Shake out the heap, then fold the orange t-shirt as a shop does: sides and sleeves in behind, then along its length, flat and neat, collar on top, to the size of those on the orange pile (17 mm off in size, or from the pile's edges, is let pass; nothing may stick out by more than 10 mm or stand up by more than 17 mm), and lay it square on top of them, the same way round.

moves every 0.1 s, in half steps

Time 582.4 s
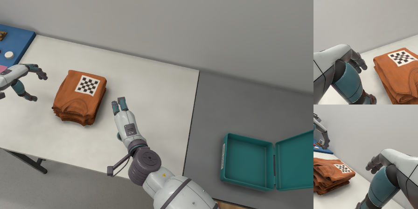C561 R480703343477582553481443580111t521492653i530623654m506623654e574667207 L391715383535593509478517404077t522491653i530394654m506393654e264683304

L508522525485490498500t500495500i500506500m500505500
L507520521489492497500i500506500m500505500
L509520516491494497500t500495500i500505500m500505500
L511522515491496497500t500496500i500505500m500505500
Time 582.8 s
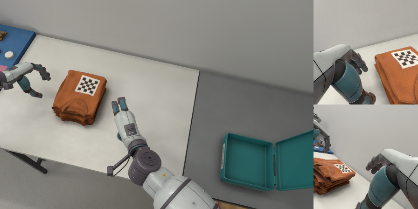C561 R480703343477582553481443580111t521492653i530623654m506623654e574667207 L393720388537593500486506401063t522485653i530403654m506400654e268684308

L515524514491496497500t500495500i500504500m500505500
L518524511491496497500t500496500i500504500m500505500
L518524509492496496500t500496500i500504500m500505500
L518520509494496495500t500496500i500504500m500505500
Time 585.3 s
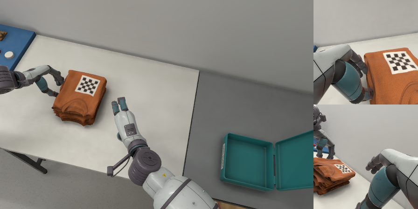C561 R480703343477582553481443580111t521492653i530623654m506623654e574667207 L407727390541591493491496400042t521473653i530411655m506411654e278688316

L506500498
hold
hold
L503500501499502498500t501501500
L504500501502506499500
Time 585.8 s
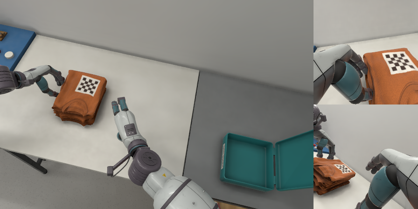C561 R480703343477582553481443580111t521492653i530623654m506623654e574667207 L407727390542590492490496401042t521473653i530411655m506411654e279689317

L506498500502508499500
L506498498502508499500
L506498498502508499500
Lt500499500
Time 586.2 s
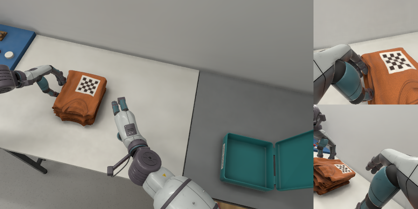C561 R480703343477582553481443580111t521492653i530623654m506623654e574667207 L409726390541591491484497401043t522474653i530411655m506411654e279689317

L500498500
L496498501e497492499
L490498503500498500500
L485498505500496500500
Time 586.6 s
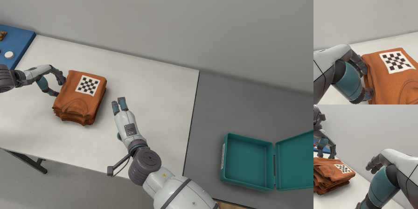C561 R480703343477582553481443580111t521492653i530623654m506623654e574667207 L408726390542591491484498401042t522473653i530411655m506411654e278688316

L482500503498494501500
L482498503498494501500
L482498503500496500500
L482498503500496500500
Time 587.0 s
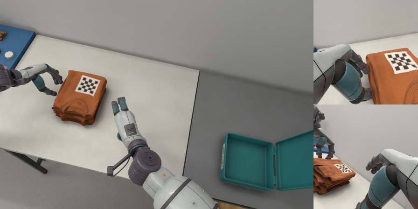C561 R480703343477582553481443580111t521492653i530623654m506623654e574667207 L404726391542591492488497401042t522473653i530411655m506411654e276688315

L486498502498496501500
L489500504498496501500
hold
L498500501
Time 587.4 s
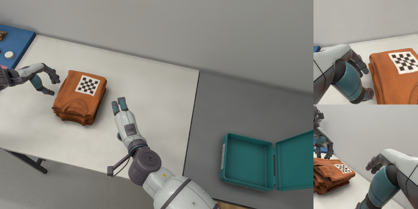C561 R480703343477582553481443580111t521492653i530623654m506623654e574667207 L401725391542591492491496401042t522473653i530411655m506411654e275688314

hold
hold
R494500508498502501500t500502500i500498500m500498500 L500492500503500501500
R487502519496504501500t500505501i500497501m500499500 L501482497505502503500t500501500
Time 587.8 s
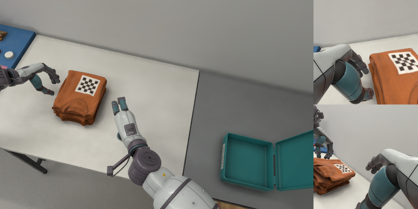C561 R479703343477582553482443580110t521493653i530623654m506623654e574667208 L402725391541591493491497400042t522473653i530411655m506411654e275687314

R483502526496506501500t500502500i500498500m500499500 L501474497508502504500
R482502531496508501500t500504500i500496500m500496500 L501472496508502504500i500499500m500499500e498482501
R478502532494508502500t500504500m500495500 L505474494509504503500e498482501
R475502533494508502500t500505500i500496500m500495500 L505476494509504503500t500501500i500499500m500499500
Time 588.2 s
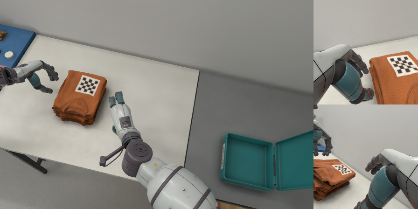C561 R475704350478583551486446583101t522498653i529618655m506619654e572661219 L402719391539592498489503401043t521474653i530410655m506410654e275684314

R470504537492510502500t500505500i500496500m500495500e487476567 L508482493512504505500i500499500m500499500
R464508540492512502500t500503500i500498500m500499500 L512486490514504504500t500502500i500498500m500499500
R460512546493512504500t500511501i500493501m500496500 L519490488516506503500i500499500m500499500
R455512550491512505500t500502500i500498500 L525490486518508505500t500502500i500499500m500498500
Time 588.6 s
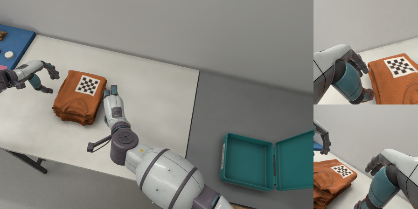C561 R468705359479586547495451587091t522504654i529614655m506615654e568655236 L404716389536593506485512402046t521475653i530409655m506409655e275683314

R450516549491514505500t500503500i500497500m500495500 L528492483520508504500i500499500
R448516550491514505500t500501499i500497499m500495500 L530492482520508502500
R450518547491514505500m500495500 L530494482520508502500t500501500i500499500
R454518541493512504500t500503500i500496500m500495500 L529496485518506503500
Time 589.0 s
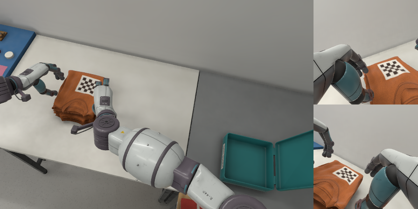C561 R458709368480588543504457590082t522507653i529609655m506610654e559649256 L410714386534593516479524405048t521476653i530408655m506407655e277685316

R463518535495510504500t500505500i500494500m500495500 L524498488513504502500e511502507
R470518526496508501500m500495500 L518498490511504501500e508502504
R481516519496506501500t500504500i500495500m500495500 L513502494508504500500e503502501
R485518513498506501500t500504500i500496500m500495500 L508510498504502501500
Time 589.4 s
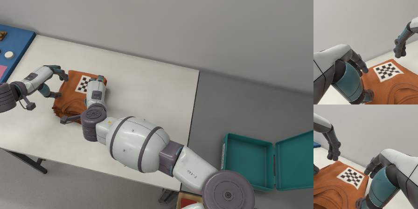C561 R450713375481589540512461591071t522512653i529603654m506604654e552648268 L415713384533591524475533409049t521477653i530407655m506407655e279686317

R488520510t500502500i500498500m500499500 L506514498503500501500
R488520508498504501500t500508500i500495500m500498500 L506518498503500501500
R492518509t500501500i501498500m500498500 L504522499502500499500
R492518507499502498500t500501500m500499500 L504520499502500499500
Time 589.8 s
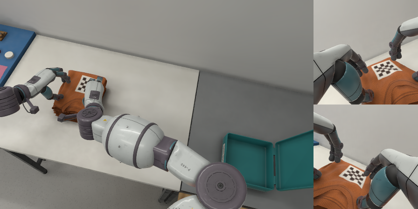C561 R448717377482590539515463592061t522518653i529598655m506600655e549649272 L416717384533591526475535410049t521477653i530407655m506407655e280688317

R493516504499502498500t500505500i500496500m500496500 L504518499502502499500
R495512504498502501500t500501500i500499500m500499500 L502514499502502499500
R499506503i500501500 L500508500
Rt500498500i500502500
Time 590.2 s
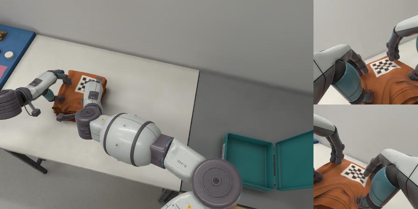C561 R447720378482591539516464592058t521519653i530597655m506598655e548650275 L416720384533590527474536410049t521477653i530407655m506407655e279690317

Rt500498500
hold
Rt500498500 L500502500
R500504500t500497500 L500504500
R500506500 L500504500
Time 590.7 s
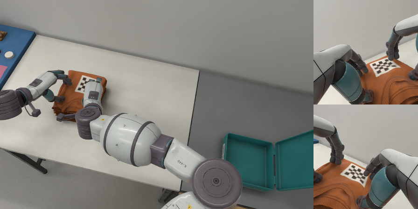C561 R447720378482591539516464592059t521519653i530598655m506598655e548650275 L416721384533590527474536410049t521477653i530407655m506407655e279690317

L500504500
R497506499 L499502498
R494506495 L496502495
R494506494t500496500 L494502494
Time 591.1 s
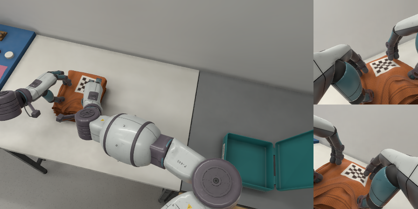C561 R446720377482591539516464592058t521520653i530598655m506598655e548650275 L416721383533590527474536410049t521476653i530407655m506407655e279691316

R493506492 L493502492t500501501
R493504492t500494501 L493500492t500502501
R494504494t500493501 L494500494
R494504495t500493501 L496502495
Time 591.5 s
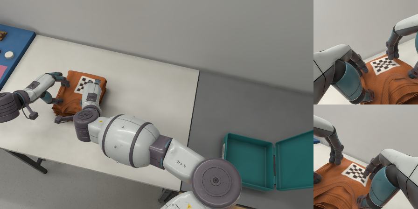C561 R445720376482590539516464592058t521520653i530598655m506598655e548650275 L415721381533590527474536410049t522477654i530407655m506407655e277691315

R496506495t501492501 Lt500502500
R497506497 L500500500
Rt501491500
hold
hold
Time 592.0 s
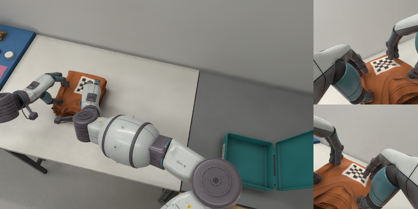C561 R445720376482591539516464592059t521519653i530598655m506598655e548650275 L415721381533590527474536410050t521477654i530407655m506407655e277691315

Rt501490500 L499502498
R497506497 L499502496t500501499
R496506495e503512501 L498504494
R496506495 L496504495
